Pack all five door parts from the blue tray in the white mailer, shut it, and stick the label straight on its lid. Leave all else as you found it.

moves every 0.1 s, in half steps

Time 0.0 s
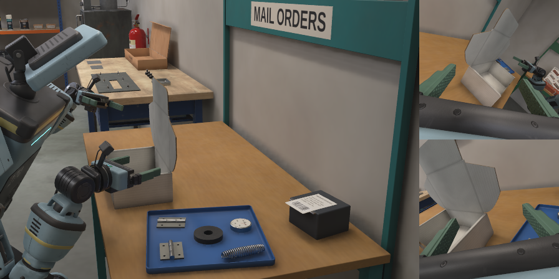C517 R452612557564508577577506436110e376670496 L408600680571507430435469431110e315646695

hold
R500494500 L500496500
R500482500e501480488 L500484500e508494500
R500468500e498462479 L500468500e513482499
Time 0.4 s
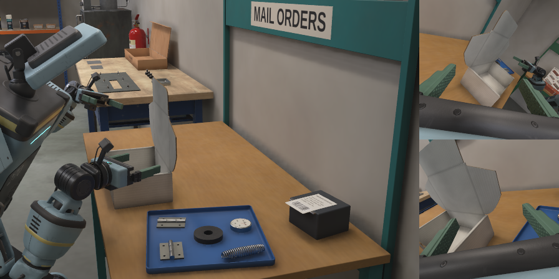C517 R452609557564507577576506436110e377669495 L408597680571507430435469431110e316645695

R500456500500500498500e500452480 L498456500500500498500e512470501
R500448500e510450484 L498448500e512466509
R500446500e513450487 L500448500e512464509
R500454500e504454491 L502456500e509466506
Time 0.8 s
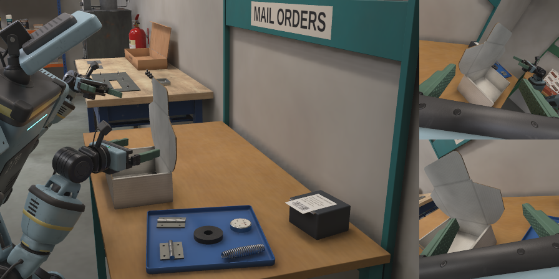C517 R452598557564507577577506436110e379658491 L408586680571507430435470431110e319638696

R500460500e497456493 L500460500e506466501
R498458500e497454493 L498458500e506466501
R498458500e495454493 L500458500e506466499
R500458500e495452493 L502458500e506464501
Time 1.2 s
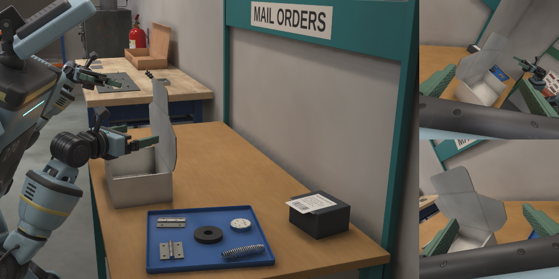C517 R452589557564507577577506436110e379648490 L408577680571507430435470431110e320631697

R500458500e494450490 L500458500e506464501
R500464500e490452490 L500464500e505466497
R502476500e479456491 L502474500e502470492
R502494500500500502500e481472492 L502488500500500502500e502482492
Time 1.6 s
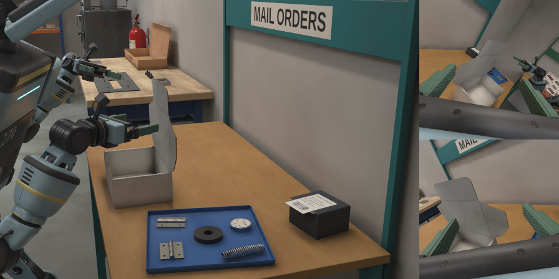C517 R452582557564507577577506436110e376638488 L408570680571507430435470431110e321623696

L500500500
L500502500
hold
hold
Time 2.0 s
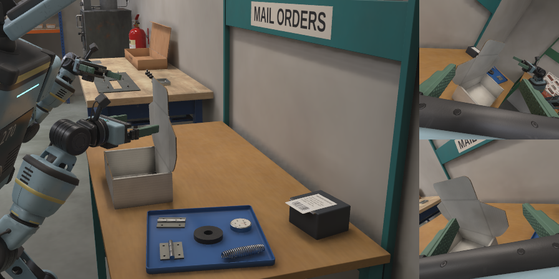C517 R452583557564508577576506436110e375637487 L408570681571507430435469431110e321623696

R512514490497506505486
R529530480492512510500
R541546472489518514500
R548554468488522518500
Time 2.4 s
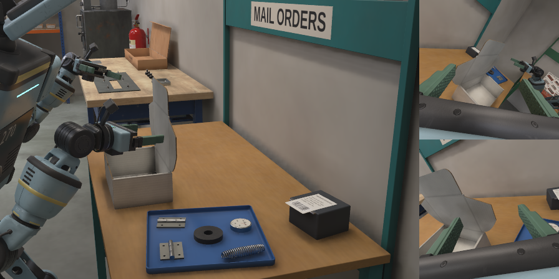C517 R459590552570518569569508428096e375637487 L408570680571507430435469431110e321623696

R551560464485524521500
R551558462485524521500
R549560462485524519500
R549560462485524519500
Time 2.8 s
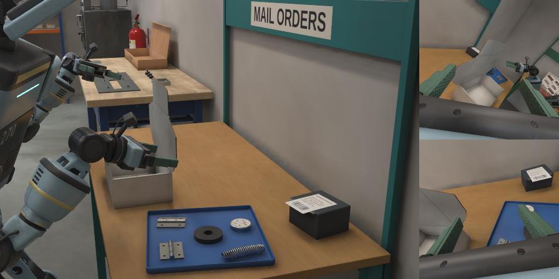C517 R470604544577536553554509416096e377636488 L408570680571507430435469431110e321623696

R549558462485526521500
R547558463485526521500
R547560463485524521500
R548560461485524519500
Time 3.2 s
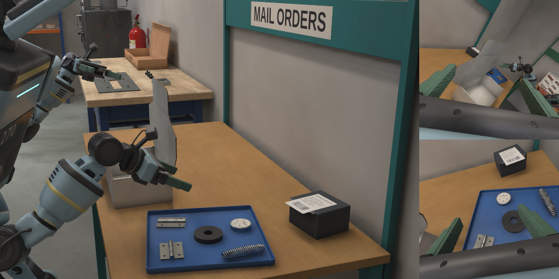C517 R481617536578553534536506407096e382635491 L408570681571507430435469431110e321623696

R549564462485524519500
R549568464485524519500
R547574472488520516500
R541576480491514512500
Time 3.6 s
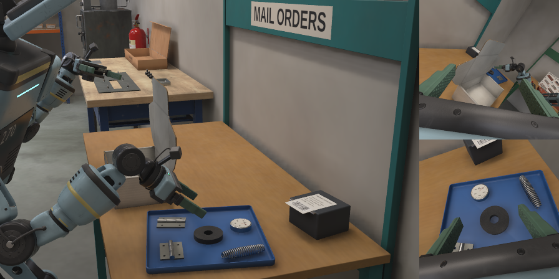C517 R491632529574565516521501402096e387633494 L408570681571507430435469431110e321623696

R529564490494508507500e506496501
R517544496e502494490
R508522500
R502506500
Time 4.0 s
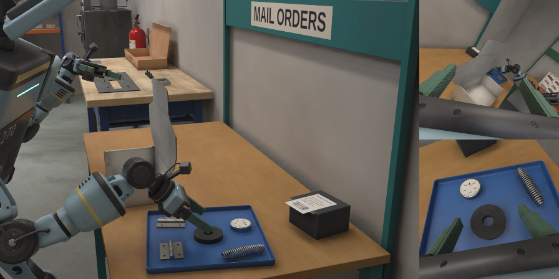C517 R494640528573567513518500402096e388632494 L408570680571507430435469431110e321623696

L500500500
hold
R500500500
R502504502
R503508505
R505508505
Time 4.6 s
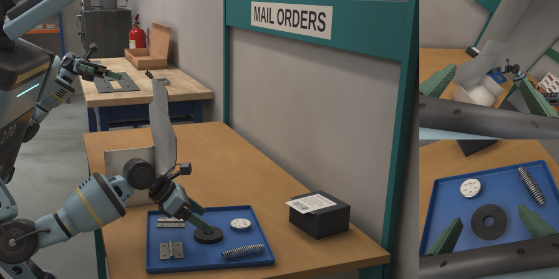C517 R495641529573567513518500402096e388633494 L408570680571507430435469431110e321623696

R505508505e505496495
R505506505
R505508505502500500500
R505508505
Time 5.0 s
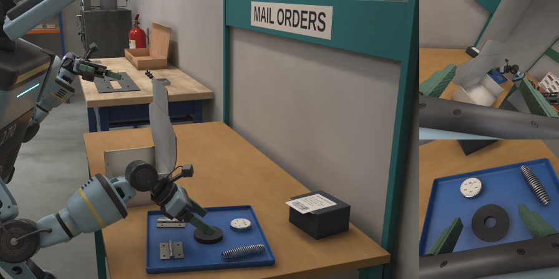C517 R496643530573567514518500402096e389632494 L408570680571507430435469431110e321623696

R503508505
R503508505e503496495
R503510503500498502500
R502510500
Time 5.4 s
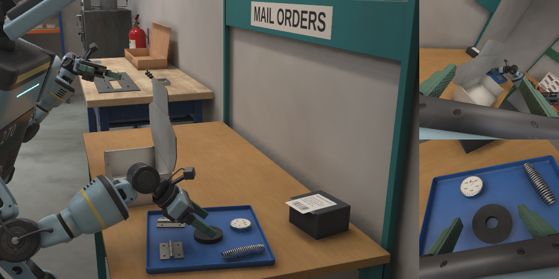C517 R497645531573567514519500402096e390632493 L408570680571507430435469431110e321623696

R502510502500500500500
R502510502
R502510502e499498496
R500512500e500498492
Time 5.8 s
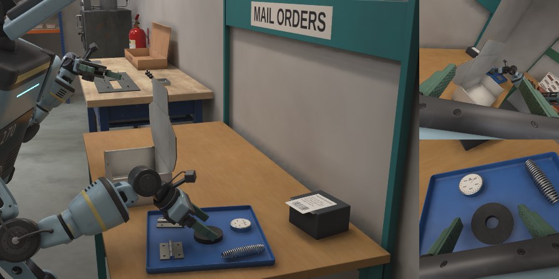C517 R497647531573567514519500402096e389632493 L408570680571507430435469431110e321623696

R500510498e499498494
R500512500e498500498
R502510500e498500498
R500512500e499500496
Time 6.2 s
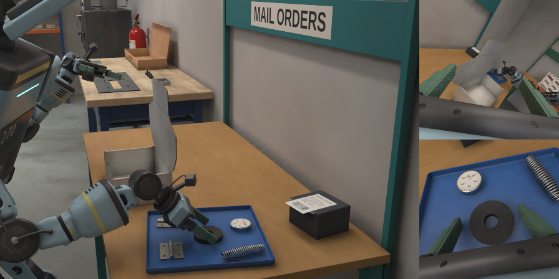C517 R497650531573567514519500402096e389632493 L408570680571507430435469431110e321623696

R500510500
R500510500
R502510500
R502512500e501498496
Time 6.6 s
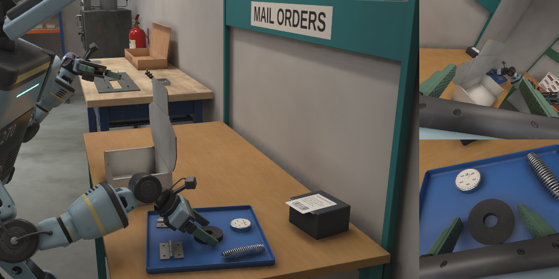C517 R497651531573567514519500402096e389632492 L408570680571507430435469431110e321623696

R500500500e500500498
hold
hold
R500500500
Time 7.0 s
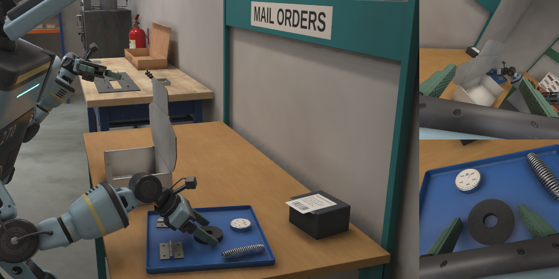C517 R497651531573567514519500402096e389632492 L408570680571507430435469431110e321623696

hold
hold
R500500500500500500460
R500500500500500500460
R500500500500500500460
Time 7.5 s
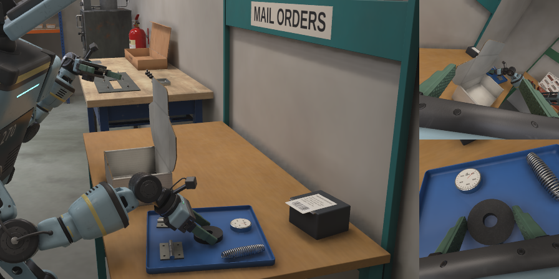C517 R497651531573567514519500402075e389632492 L408570680571507430435469431110e321623696

hold
hold
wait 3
R500472500
R495440503
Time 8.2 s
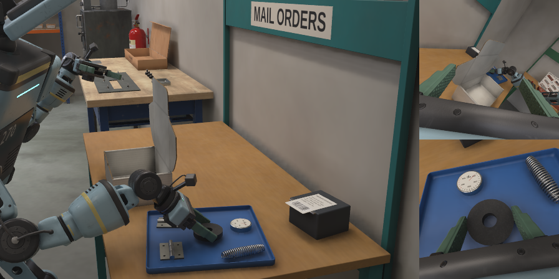C517 R497647531573567514519500402074e390631492 L408570680571507430435469431110e321623696

R483416511500496502500
R465410521499494504500
R441420534496490507500
R423438544496486509500
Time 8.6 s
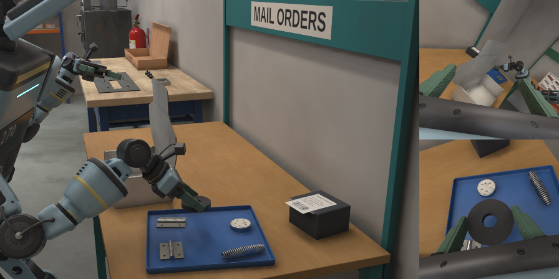C517 R487629537569570517524499403074e393628490 L408570680571507430435469431110e321623696

R413450552498486510500
R410456556498486510500e512484484
R412462564496484509500e529464472
R418468572496484509500e543452475
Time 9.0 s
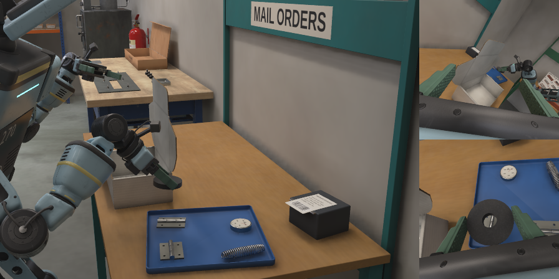C517 R469620549563574522535499406074e396624487 L408570680571507430435469431110e321623696

R426474584498488510500e552450495
R436480594498490508500e560448515
R448488605498490508500e564446535
R460494608501492506500e565446549
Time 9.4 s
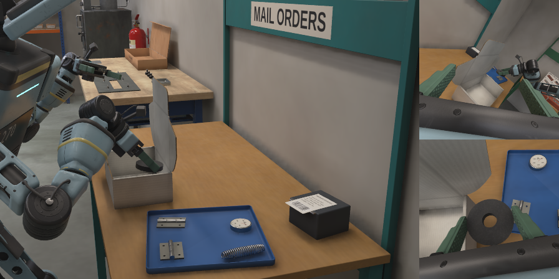C517 R456616570557578525541499409074e408613489 L408570680571507430435469431110e321623696

R466498609501494504500e563444559
R467502610499496504500e559440568
R469498610499496504500e555434576
R471498610499494504500e545434582
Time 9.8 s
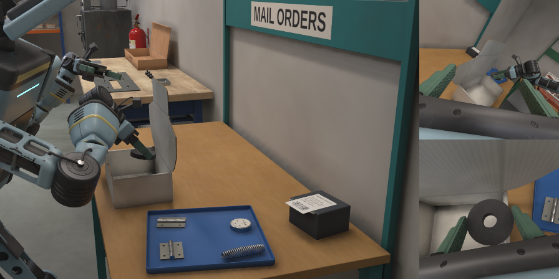C517 R449616593554580526544500410074e421600504 L408570680571507430435469431110e321623696

R469500610e529452590
R470500608500496502500e520456595
R470508606500494502500e508470594
R474514597
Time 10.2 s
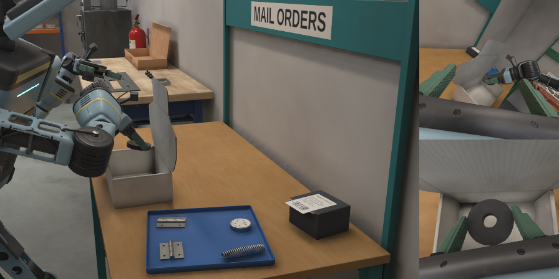C517 R443617616552581527547499412074e426591525 L408570680571507430435469431110e321623696

R479520575502498502500
R485524548
R493516521
R497506505
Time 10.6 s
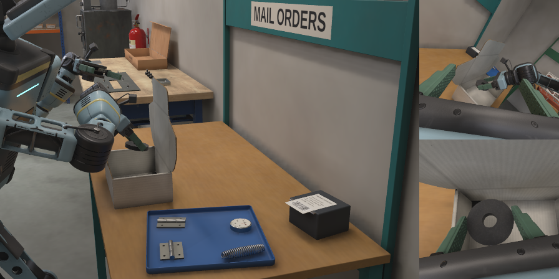C517 R440621625552581528547500412074e424592535 L408570680571507430435469431110e321623696

hold
hold
R511522505498498502500
R521548509497498503500
R525572510497498503500
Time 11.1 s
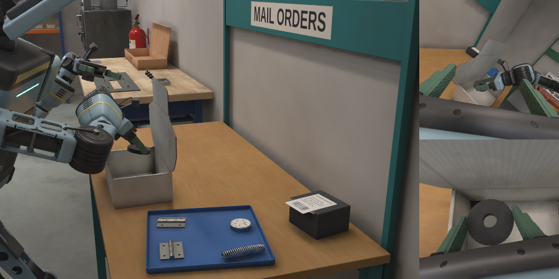C517 R443626626550582527548500412074e423594536 L408570680571507430435469431110e321623696

R523586507
R516588503500498502500
R508580502
R504560501
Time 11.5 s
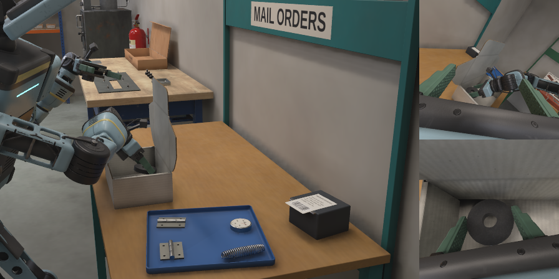C517 R446644628548583527549500413074e420601535 L408570680571507430435469431110e321623696

R500540500
R498520500
hold
hold
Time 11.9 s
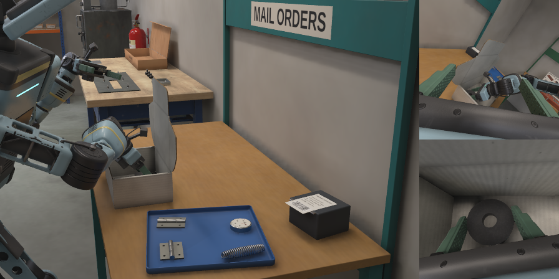C517 R446649628549583528549500413074e418603535 L408570680571507430435469431110e321623696

hold
R502502500500500500518
hold
hold
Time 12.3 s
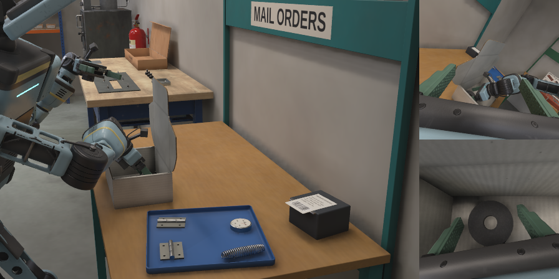C517 R446650628549583528549500413092e418603535 L408570680571507430435469431110e321623696

hold
R496484499500504500500
R495458497500508500500
R491428496500514500500
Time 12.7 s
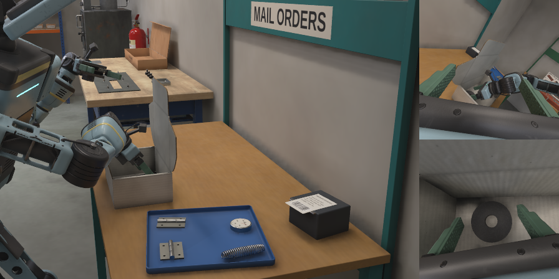C517 R445644627550583526546500411092e419602536 L408570680571507430435469431110e321623696

R487404495500520500500e522446519
R489398483500520498500e530426511
R496402464501520496500e533416489
R506424436501516496500e529438459
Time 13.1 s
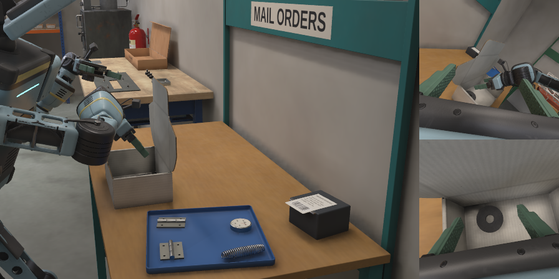C517 R444622622555581519532500405092e425588536 L408570681571507430435469431110e321623696

R518456412501508496500e523472425
R529484398500504498500e516494401
R532494392501502496500
R532500392
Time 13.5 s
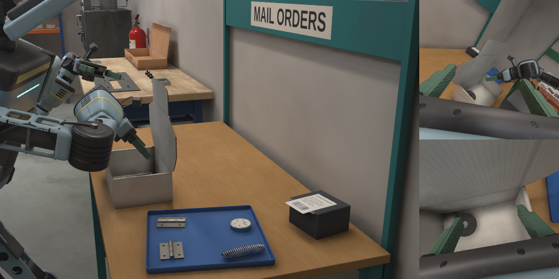C517 R450619600558580518529500404092e428585517 L408570680571507430435469431110e321623696

R530500392501500496500
R530500392501500496500
R532500394501500494500
R534502395e467490392
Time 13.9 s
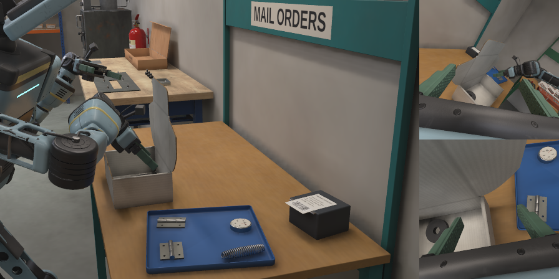C517 R456619576560577519530500404092e424585492 L408570680571507430435469431110e321623696

R536500395501500496500e460484395
R541498397501502494500e454484404
R549498400501502494500
R557498402501502494500
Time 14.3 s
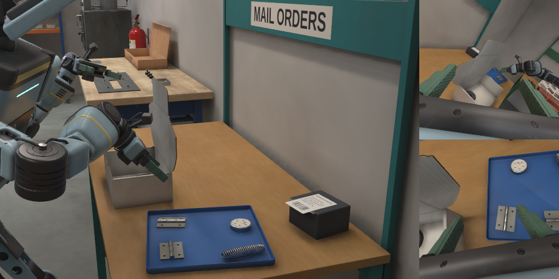C517 R466618554563575519529500404092e414582471 L408570680571507430435469431110e321623696

R562498405502502492500
R569496411502504492500
R572494414502504492500e466486460
R577496419502504492500e475486472
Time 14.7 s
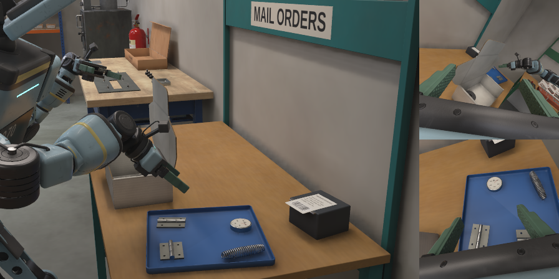C517 R481618535568571519526500404092e405580459 L408570680571507430435469431110e321623696

R582500424502504492500e484492482
R587512450502504492500e505504505
R589530489502504490500e528520533
R584546529502504492500e545532557
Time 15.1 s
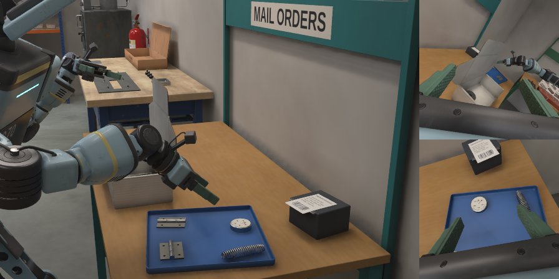C517 R500622527572567518524500403092e406581460 L408570680571507430435469431110e321623696

R571554559501504494500e551536573
R559564568
R550572560501502496500
R539572544
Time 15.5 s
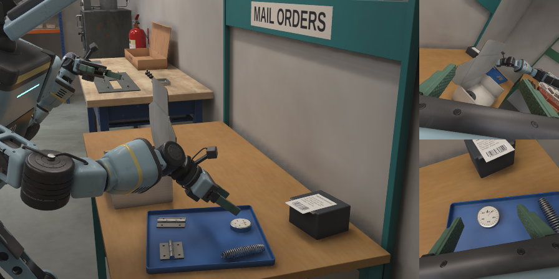C517 R512636539574565517522500402092e415589476 L408570681571507430435469431110e321623696

R527562526
R513540513
R505518505
hold
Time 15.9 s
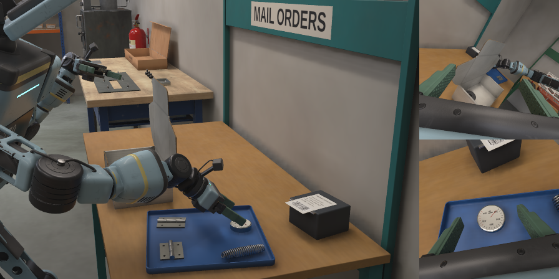C517 R515643542575564517522500402092e417593482 L408570680571507430435469431110e321623696

hold
hold
R509516504500500500487
R519530506
R517536506
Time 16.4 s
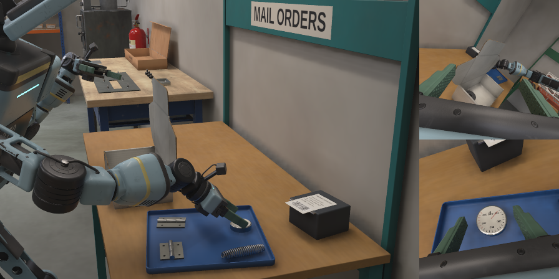C517 R518647543575564517522500402079e418595485 L408570680571507430435469431110e321623696

R512530503
R504518501
hold
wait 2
R500500500500500500460
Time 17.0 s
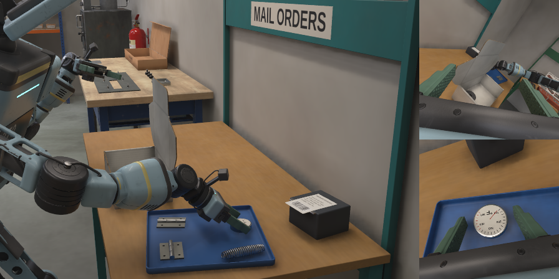C517 R519650543575564517522500402079e418597488 L408570680571507430435469431110e321623696

R500500500500500500460
R500500500500500500460
R500500500500500500471
hold
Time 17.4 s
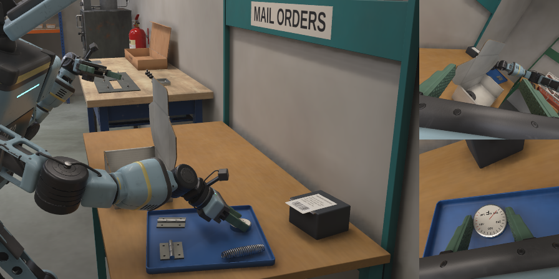C517 R519650543575564517522500402055e418597488 L408570680571507430435469431110e321623696

hold
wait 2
R500472500e504480491
R496442501e504466480
R481416504500498500500e501458467
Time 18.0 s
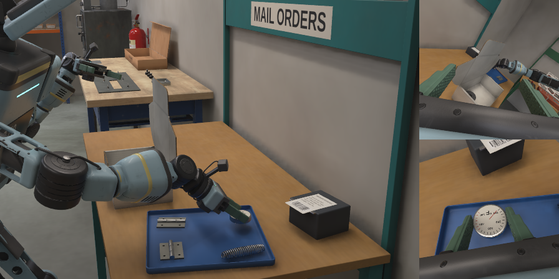C517 R518642543575564517522500402055e419593486 L408570680571507430435469431110e321623696

R459414509500494502500
R431426513499492506500
R410446519496490507500
R399460523496490507500
